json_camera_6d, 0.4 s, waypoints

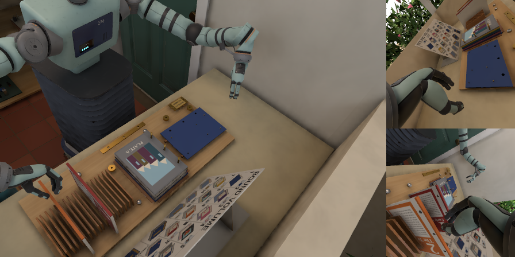R -355 158 663, 22 76 61, 67 -57 47, 9, tips 13 28 105, 18 50 105, 4 50 105. L 149 -142 1015, -10 61 78, 7 -78 62, 39, tips 12 -14 104, 18 -65 105, 4 -65 106. Base. Camera 858, 10 -61 -78
{"right": {"position": [-0.355, 0.158, 0.663], "rotation": [-0.710, -0.308, 0.633, 0.670, -0.573, 0.472], "gripper": 0.009, "thumb": [0.013, 0.028, 0.105], "index": [0.018, 0.050, 0.105], "middle": [0.004, 0.050, 0.105]}, "left": {"position": [0.149, -0.142, 1.015], "rotation": [-0.993, -0.116, -0.038, 0.067, -0.780, 0.622], "gripper": 0.039, "thumb": [0.012, -0.014, 0.104], "index": [0.018, -0.065, 0.105], "middle": [0.004, -0.065, 0.106]}, "base": [0.000, 0.000, 0.000]}

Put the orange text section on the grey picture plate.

{"right": {"position": [-0.365, 0.176, 0.676], "rotation": [-0.707, -0.313, 0.634, 0.672, -0.576, 0.465], "gripper": 0.009, "thumb": [0.013, 0.028, 0.105], "index": [0.018, 0.050, 0.105], "middle": [0.004, 0.049, 0.105]}, "left": {"position": [0.149, -0.143, 1.015], "rotation": [-0.992, -0.117, -0.039, 0.067, -0.780, 0.622], "gripper": 0.039, "thumb": [0.012, -0.013, 0.104], "index": [0.018, -0.066, 0.105], "middle": [0.004, -0.066, 0.106]}, "base": [0.000, 0.000, 0.000]}
